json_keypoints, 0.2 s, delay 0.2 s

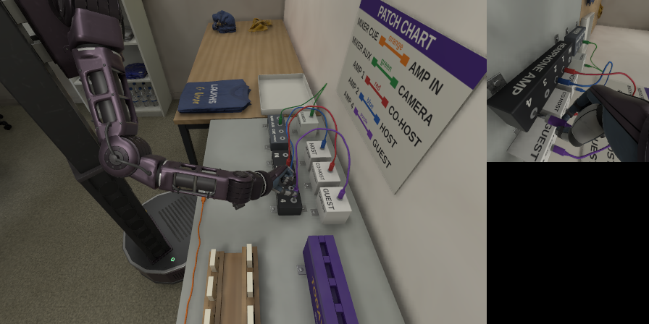R 298 -580 102, 52 -64 -56, 78 63 1, 4, tips 14 27 104, 13 48 105, 6 38 53, -9 36 47, -18 35 43. Base. Camera -52 -793 630, 43 54 -72, 75 -66 -4
{"arm": {"points": [235.2, -502.6, 169.3, 288.6, -587.1, 101.8, 307.2, -572.1, 102.1], "thumb": [13.6, 26.5, 104.0], "index": [13.3, 48.2, 105.2], "middle": [5.7, 38.0, 52.5], "ring": [-8.9, 35.8, 46.8], "little": [-18.4, 34.9, 43.0]}, "base": [0.0, 0.0, 0.000]}

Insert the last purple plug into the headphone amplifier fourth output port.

{"arm": {"points": [235.6, -502.7, 166.1, 290.5, -586.0, 98.7, 306.1, -573.5, 98.9], "thumb": [15.2, 36.6, 101.1], "index": [14.3, 39.7, 102.2], "middle": [5.6, 37.9, 52.4], "ring": [-8.6, 35.5, 46.9], "little": [-18.1, 34.9, 43.1]}, "base": [0.1, 0.0, 0.000]}
